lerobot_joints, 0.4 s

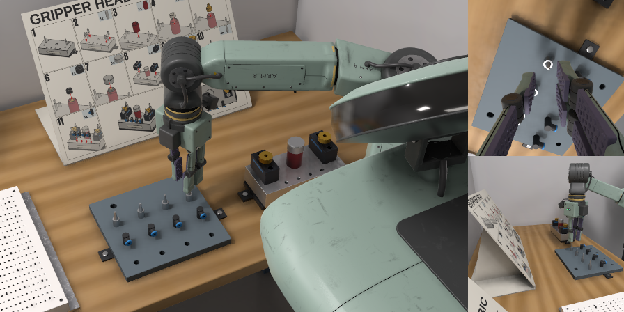R joints 51 109 -80 114 -69 91 129, 649 68 82, 0 0 -100, -90 -43 0, 23. Torso joints 619. Base. Camera -271 483 1070, 64 -36 -68, -47 -88 3
{"j1.pos": 51.1, "j2.pos": 108.8, "j3.pos": -80.1, "j4.pos": 114.1, "j5.pos": -69.0, "j6.pos": 91.2, "j7.pos": 129.1, "grip.pos": 19, "t1.pos": 619.3, "forward.pos": 0.0, "left.pos": 0.0, "turn_left.pos": 0.0}

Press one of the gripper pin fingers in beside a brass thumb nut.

{"j1.pos": 51.4, "j2.pos": 108.2, "j3.pos": -80.9, "j4.pos": 114.7, "j5.pos": -69.9, "j6.pos": 90.3, "j7.pos": 129.3, "grip.pos": 19, "t1.pos": 619.3, "forward.pos": 0.0, "left.pos": 0.1, "turn_left.pos": 0.0}
